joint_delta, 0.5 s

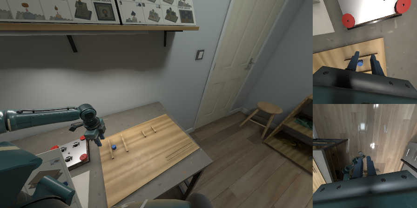R joints 100 102 -83 119 -84 105 -132, 286 -467 281, 0 -1 -100, -50 -87 1, 12. L joints 87 86 -111 110 81 -68 -42, 345 439 78, -1 1 -100, 92 39 0, 34. Torso joints 438. Base. Camera 112 29 582, 77 27 -58, 33 -94 0

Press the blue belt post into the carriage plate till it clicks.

R523501475501495500500500 L506423468515483520793500 T503 B500500500
